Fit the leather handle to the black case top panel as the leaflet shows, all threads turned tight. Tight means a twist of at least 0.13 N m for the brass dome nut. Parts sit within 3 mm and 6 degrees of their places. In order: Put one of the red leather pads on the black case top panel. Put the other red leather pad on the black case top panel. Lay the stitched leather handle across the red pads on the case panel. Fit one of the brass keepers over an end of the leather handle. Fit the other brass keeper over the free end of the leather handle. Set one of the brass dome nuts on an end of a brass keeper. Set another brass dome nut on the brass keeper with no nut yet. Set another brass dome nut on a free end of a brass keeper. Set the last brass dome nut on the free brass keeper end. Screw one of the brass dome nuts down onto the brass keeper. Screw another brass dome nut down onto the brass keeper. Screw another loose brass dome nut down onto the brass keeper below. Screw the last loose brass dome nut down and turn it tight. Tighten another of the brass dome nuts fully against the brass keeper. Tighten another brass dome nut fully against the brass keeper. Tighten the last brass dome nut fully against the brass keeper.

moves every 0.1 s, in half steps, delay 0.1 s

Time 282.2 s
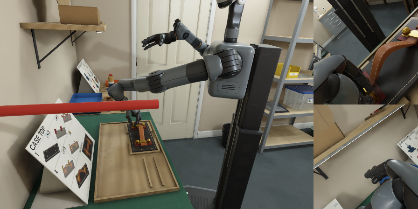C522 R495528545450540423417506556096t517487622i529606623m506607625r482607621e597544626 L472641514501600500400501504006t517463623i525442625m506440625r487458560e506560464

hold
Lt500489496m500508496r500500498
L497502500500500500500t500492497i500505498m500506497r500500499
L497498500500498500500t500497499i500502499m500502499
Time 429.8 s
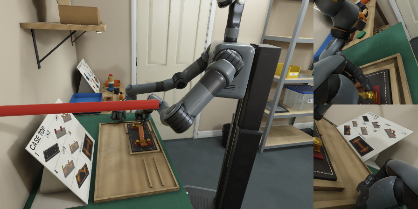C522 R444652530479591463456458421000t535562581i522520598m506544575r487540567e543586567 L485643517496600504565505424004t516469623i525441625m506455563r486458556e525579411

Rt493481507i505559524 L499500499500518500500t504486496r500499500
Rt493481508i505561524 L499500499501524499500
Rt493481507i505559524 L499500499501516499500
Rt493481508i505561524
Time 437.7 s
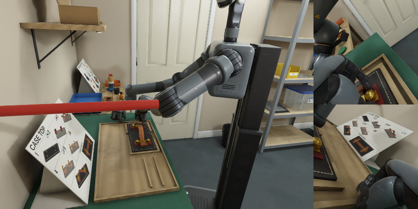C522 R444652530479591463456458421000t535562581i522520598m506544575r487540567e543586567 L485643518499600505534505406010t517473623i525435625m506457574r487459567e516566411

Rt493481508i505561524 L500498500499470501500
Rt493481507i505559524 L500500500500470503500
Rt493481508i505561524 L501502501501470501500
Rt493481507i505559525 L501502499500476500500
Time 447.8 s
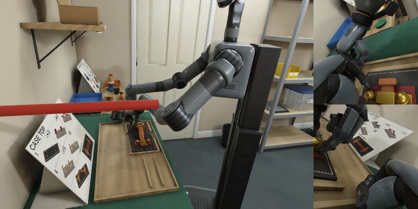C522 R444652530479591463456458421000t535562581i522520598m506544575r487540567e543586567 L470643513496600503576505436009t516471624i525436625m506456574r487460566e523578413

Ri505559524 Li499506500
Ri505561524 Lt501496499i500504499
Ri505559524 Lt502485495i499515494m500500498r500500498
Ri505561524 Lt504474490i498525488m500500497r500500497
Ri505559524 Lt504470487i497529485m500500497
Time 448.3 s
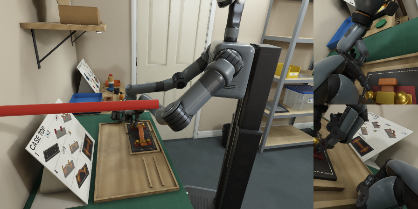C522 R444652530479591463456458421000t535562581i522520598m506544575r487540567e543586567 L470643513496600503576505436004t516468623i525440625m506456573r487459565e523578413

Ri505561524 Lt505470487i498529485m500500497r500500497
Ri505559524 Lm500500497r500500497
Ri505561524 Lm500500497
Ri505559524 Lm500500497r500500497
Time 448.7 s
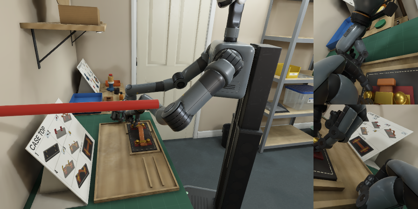C522 R444652530479591463456458421000t535562581i522520598m506544575r487540567e543586567 L471643514496600504576505436002t514467623i525441625m506456569r487459561e523578413

Ri505561524
Ri505559524 Lm500500497r500499497
Ri505561523
Ri505559523
Ri505561523 Lt508471488m500499498r500499499
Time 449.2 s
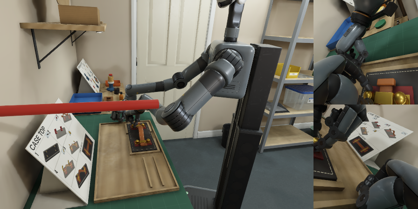C522 R444652530479591463456458421000t535562581i522520598m506544575r487540567e543586567 L471643514496600504576505436002t514467623i525441625m506456565r487458558e523578413

Ri505559524
Ri505561524 L494500497499506501500
Ri505559524 L493500496499518501500
Ri505561524 L491500495500524500500
Ri505559524
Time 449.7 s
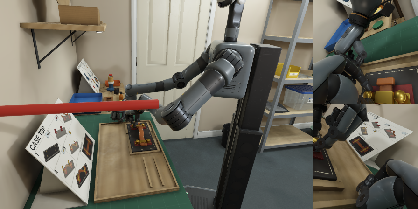C522 R444652530479591463456458421000t535562581i522520599m506544575r487540567e543586567 L471643514496600504570505429003t515467623i525441625m506455564r486458557e522575412

Ri505561524 L494500495500504500500
Ri505559524
Ri505560523
Ri505559523 L493500496500506500500
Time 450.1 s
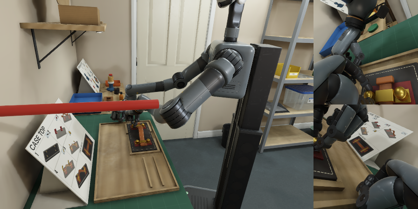C522 R444652530479591463456458421000t535562581i522520599m506544575r487540567e543586567 L471643514496600504568505426003t516467623i525441625m506455564r487458557e521575412

Ri505560523 L493500496499520499500e480470498
Ri505559524 L493500496500526500500e474464498
Ri505561524
Ri505559524
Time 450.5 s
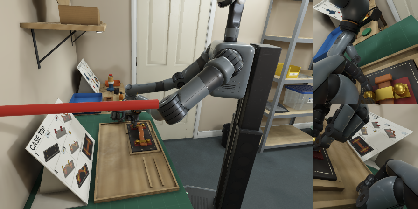C522 R444652530479591463456458421000t535562581i522520599m506544575r487540567e543586567 L471643514497600504557505418003t517467623i525441625m506455564r486458557e518570412

Ri505560523
Ri505559523
Ri505560523 L493500496499506501500
Ri505559524 L493500496499520501500
Ri505561524 L493500496500526500500
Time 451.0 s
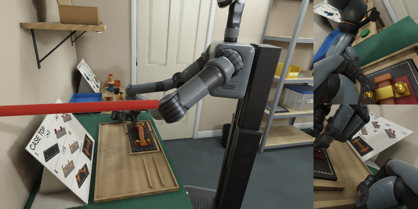C522 R444652530479591463456458421000t535562581i522520599m506544575r487540567e543586567 L471643514497600504552505415003t517467623i525441625m506455564r487458557e516568412

Ri505559524
Ri505561523
Ri505559523
Ri505560523
Ri505559524 L493500496500504500500
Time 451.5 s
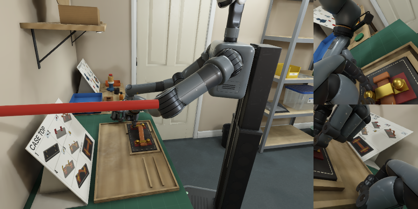C522 R444652530479591463456458421000t535562581i522520598m506544575r487540567e543586567 L471643514498600505546505412003t517467623i525441625m506455564r486458557e515565412

Ri505561524 L493500496500512500500
Ri505559524 L493500496499514501500
Ri505561523
Ri505559523 L493500496500502500500
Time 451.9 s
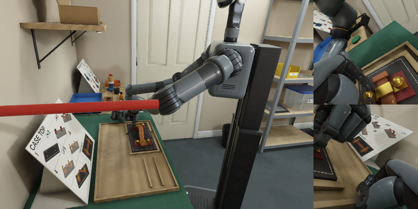C522 R444652530479591463456458421000t535562581i522520599m506544575r487540567e543586567 L471643514498600504540505408003t517468623i525441625m506455564r487458557e513562413

Ri505561523
Ri505559524
Ri505561524 L493500496500504500500
Ri505559524 L493500496500510500500t504470487r500499499
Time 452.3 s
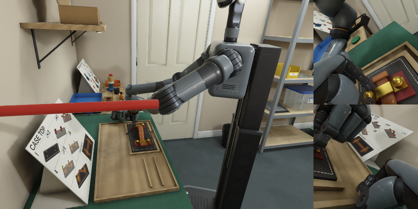C522 R444652530479591463456458421000t535562581i522520599m506544575r487540567e543586567 L471643514498600505539505408003t517468623i525441625m506455564r486458557e512562413

Ri505561523 L493500496499512501500
Ri505559523
Ri505561523
Ri505559524
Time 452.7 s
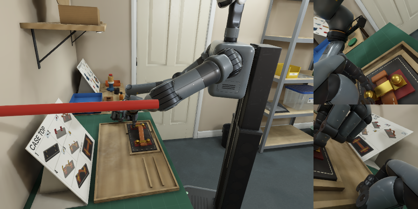C522 R444652530479591463456458421000t535562581i522520598m506544575r487540567e543586567 L471643514498600504534505406003t517467623i525441625m506455564r486457556e511559414

Ri505561524
Ri505559524 L493500496500498500500
Ri505561524 L494500497500490500500
Ri505559524 L496500496500484500500
Ri505561523 L496500496501482501500
Ri505559523 L493500496500486503500
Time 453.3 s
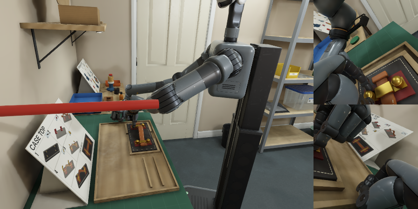C522 R444652530479591463456458421000t535562581i522520599m506544575r487540567e543586567 L471643514499600504542505409003t516467623i525441625m506455564r486457556e514564412

Ri505560523 L493500496499492501500
Ri505559524
Ri505561524
Ri505559524
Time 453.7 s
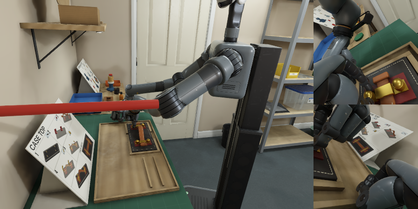C522 R444652530479591463456458421000t535562581i522521599m506544575r487540567e543586567 L471643514498600504546505412003t515467623i525441625m506455564r486457556e515565412

Ri505560523 L499500499500500500500
Ri505559523
Ri505560523
Ri505559524
Ri505561524 L499500499
Ri505559524
Ri505561523
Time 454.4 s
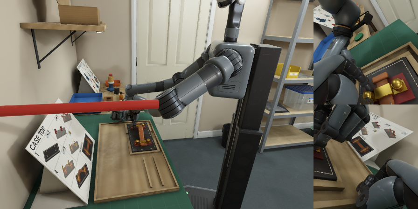C522 R444652530479591463456458421000t535562581i522520599m506544575r487540567e543586567 L471643514498600504547505412003t514467623i525441625m506455564r486457556e515566412

Ri505559523
Ri505561524 Lt506476491i498523489
Ri505559524 Lt502491498i499509497
Ri505561524 Lt500501500i500499500
Ri505559524 Lt500501500i500499500
Ri505561524 Lt500501500i500499500
Ri505559524 Lt500502500i500499500
Ri505561523 Lt500503500i500497500
Ri505559523 Lt500503499i500497499
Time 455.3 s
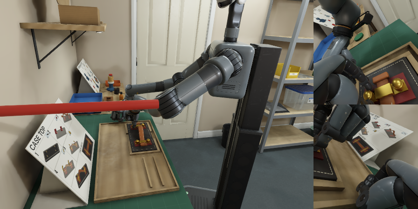C522 R444652530479591463456458421000t535562581i522520599m506544575r487540567e543586567 L471643514498600504546505412007t514470623i525438625m506455564r486457556e515565412

Ri505561523 Lt500501499
Ri505559524 Lt501500500m500501505r500502504
Ri505561524 Lt502500501i500500501m500502507r500503506
Ri505559524 Lm500501507r500502507
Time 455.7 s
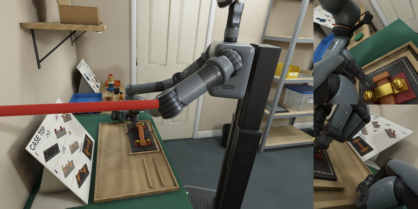C522 R444652530479591463456458421000t535562581i522520598m506544575r487540567e543586567 L471643514498600504547505412010t515472623i525435624m506456566r487458558e515565412

Ri505561524 Lm500500506r500501506
Ri505559524 L496500499t501500500r500500504
Ri505561524 L493500496m500500503r500500503
Ri505559524 L494500497
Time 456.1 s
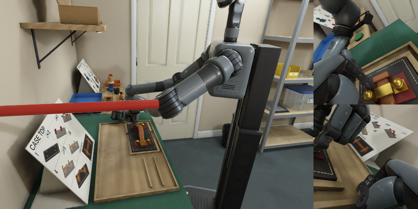C522 R444652530479591463456458421000t535562581i522520598m506544575r487540567e543586567 L470643514498600504546505412010t516472623i525436625m506456574r487460565e515565412

Ri505561524
Ri505559524
Ri505561524
Ri505559524 L499500499500498500500
Ri505561524 L500498500500488500500
Ri505559524 L504498501500474500500
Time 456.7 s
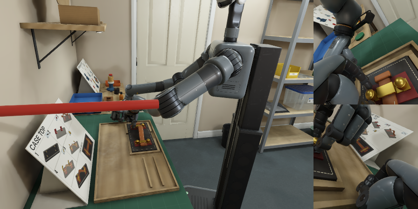C522 R444652530479591463456458421000t535562581i522520598m506544575r487540567e543586567 L470643513498600504548505412010t517472623i525436625m506457575r487460567e516566412

Ri505561524 L504500501501468501500
Ri505559524 L501500501500466503500
Ri505561524 L500500500499466501500
Ri505559524 L499502499500468500500
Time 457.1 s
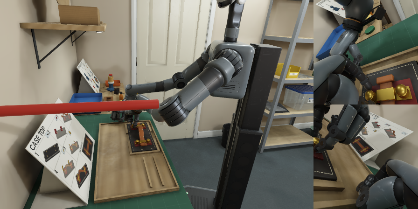C522 R444652530479591463456458421000t535562581i522520598m506544575r487540567e543586567 L470642514496600503568505427010t517472623i525436625m506457575r487460567e521575412

Ri505561524 L500502500501480501500
Ri505559524
Ri505561524
Ri505559524
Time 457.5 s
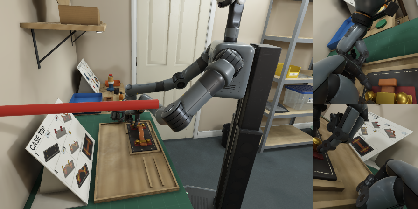C522 R444652530479591463456458421000t535562581i522520598m506544575r487540567e543586567 L470642514496600503576506436010t517472623i525436625m506457575r487460567e523578413

Ri505561524
Ri505559524
Ri505561524 Lt500495500i499506499
Ri505559524 L500502497i499506500
Ri505561524 Lt501498500i500505500
Ri505559524 Lt501496499i500504499
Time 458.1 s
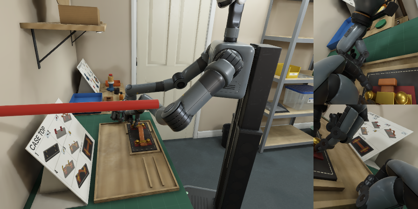C522 R444652530479591463456458421000t535562581i522520599m506544575r487540567e543586567 L470642513495600503576506435006t516470624i525439626m506457575r487460567e523578413

Ri505561523 Lt502484495i499515493m500500498r500500498
Ri505559523 Lt503474490i498525487m500500497r500500497
Ri505561524 Lt503477492i498522490m500500497
Ri505559524 Lt504486496i499514495m500500497r500500497
Ri505561524 Lt505485495i499515494m500500497r500500497
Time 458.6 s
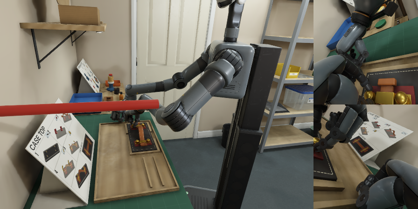C522 R444652530479591463456458421000t535562581i522520599m506544575r487540567e543586567 L470643513496600503576506435003t515468623i525441624m506457571r487460563e523578413

Ri505559524 Lt504486496i499515494m500500497r500500497
Ri505561524 Lt503488496i499513495m500500497r500500497
Ri505559524 Lm500500497
Ri505561523 Lm500500497r500499497
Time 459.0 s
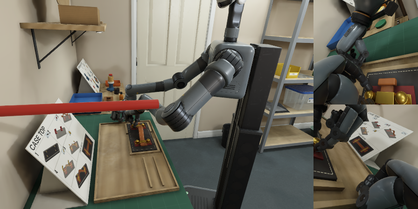C522 R444652530479591463456458421000t535562581i522520599m506544575r487540567e543586567 L470643513496600503576506435004t515468623i525440625m506456567r487459560e523578413

Ri505559523
Ri505561523 Lt503488497m500499498r500499498
Ri505559524
Ri505561524
Ri505559524 Lm500499499r500499499
Ri505561524
Ri505559524
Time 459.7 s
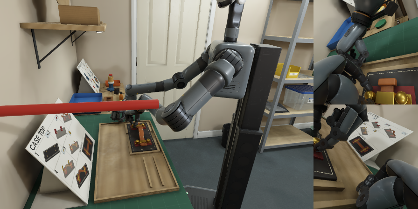C522 R444652530479591463456458421000t535562581i522520598m506544575r487540567e543586567 L470643513496600503576506435005t516468623i525440625m506455564r486457556e523578413

Ri505561524
Ri505559524
Ri505561524
Ri505559524
Ri505561524
Ri505559523
Ri505561523
Ri505559523
Ri505561524
Ri505559524 L498500496
Ri505561524
Ri505559524 Lt504485495i499516493
Ri505561524 Lt504482494i498519492
Ri505559524 L499500499499500499500t505477492i498523489
Ri505561524 L497500497499512499500t505475490i498526487
Ri505559524 L497500497500524500500t506472488i498528485
Ri505561524 L496500496500520500500t506472489
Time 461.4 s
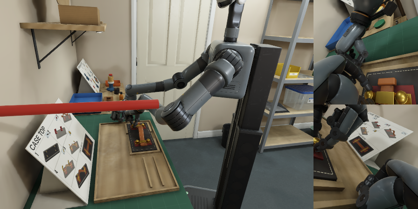C522 R444652530479591463456458421000t535562581i522520599m506544575r487540567e543586567 L470643513496600503572505431004t516468623i525441624m506455564r486457556e522576412

Ri505559523
Ri505561523
Ri505559523
L498500496500502500500
Ri505561524 L497500497500514500500
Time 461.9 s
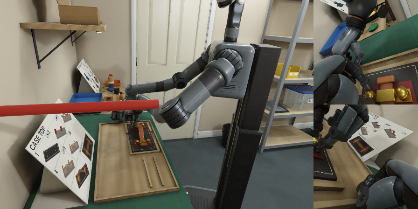C522 R444652530479591463456458421000t535562581i522520598m506544575r487540567e543586567 L470643513496600503567505426004t516468623i525441624m506455564r486457556e521575412

Ri505559524 L496500496500526500500
Ri505561524 L496500496500520500500
Ri505559524
Ri505561524
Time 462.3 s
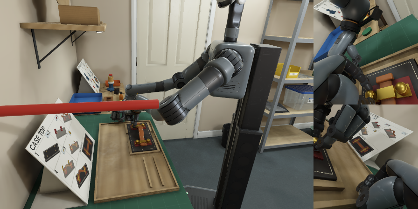C522 R444652530479591463456458421000t535562581i522520599m506544575r487540567e543586567 L470643513497600504558505418004t517468623i525440624m506455564r486457556e519571412

Ri505559524
Ri505561523 L498500496500502500500
Ri505559523 L497500497500510500500
Ri505560523 L496500496500518500500e482470499
Ri505559524 L496500496500514500500
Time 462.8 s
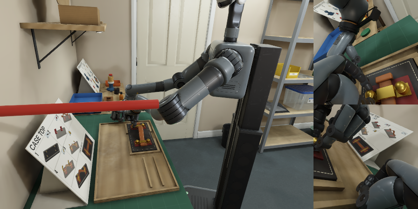C522 R444652530479591463456458421000t535562581i522520598m506544575r487540567e543586567 L470643514497600504554505416004t518468623i525440624m506455564r486457556e517568412

Ri505561524 Lt503473489
Ri505559524
Ri505561523
Ri505559523 L498500496500502500500
Ri505561523 L498500496500510500500
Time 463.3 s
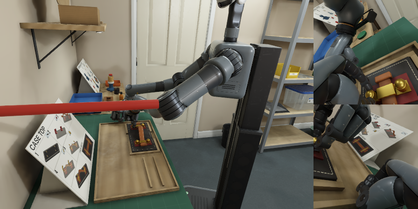C522 R444652530479591463456458421000t535562581i522520599m506544575r487540567e543586567 L470643514497600504550505414004t518468623i525440624m506455564r486457556e516567412

L496500496500518500500t502473489i498528486
Ri505559524 L496500496500514500500
Ri505561524
hold
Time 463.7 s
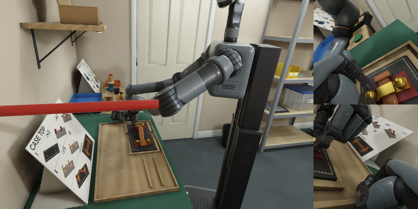C522 R444652530479591463456458421000t535562581i522520598m506544575r487540567e543586567 L470643514497600504543505410004t517468623i525440625m506455564r486457556e514564412

Ri505559524
Ri505561524 L498500496500502500500
Ri505559524 L498500496500510500500
Ri505561523 L497500497500518500500
Ri505559523 L496500496500514500500
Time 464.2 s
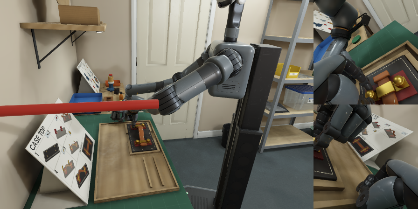C522 R444652530479591463456458421000t535562581i522520599m506544575r487540567e543586567 L470643514498600505537505407004t517467623i525440625m506455564r486457556e512561413

Ri505560523
hold
Ri505559524 L498500496500502500500
hold
Lt502473489i498529485
Ri505561523 L498500496500490500500
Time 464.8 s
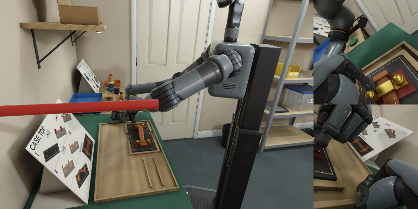C522 R444652530479591463456458421000t535562581i522520599m506544575r487540567e543586567 L470643514498600505535505406004t517467623i525440625m506455564r486457556e511560413

Ri505559523 L498502496500478500500
Ri505561523 L498500496500472500500
L498500496499472501500
L497500497499482501500
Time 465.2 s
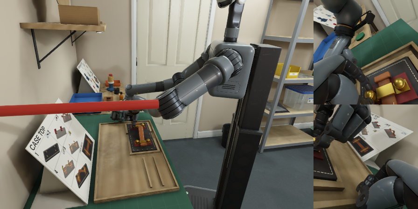C522 R444652530479591463456458421000t535562581i522520598m506544575r487540567e543586567 L470643513497600504552505415003t514467623i525440625m506455564r486457556e517568412

hold
L496500496
Ri505559524
L499500499500500500500
Ri505561524
Ri505559524
hold
Ri505561523 L499500499
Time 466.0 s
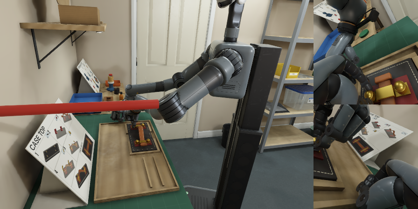C522 R444652530479591463456458421000t535562581i522520598m506544575r487540567e543586567 L470643514497600504554505416003t514467623i525441624m506455564r486457556e517569412

Ri505559523 Lt508474489
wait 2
Ri505561524
Lt504486496i499515494
Lt499500500i500501500
Lt500501500i500499500
Lt500501500i500499500
Lt500501500i500498500
Ri505559523 Lt500502500
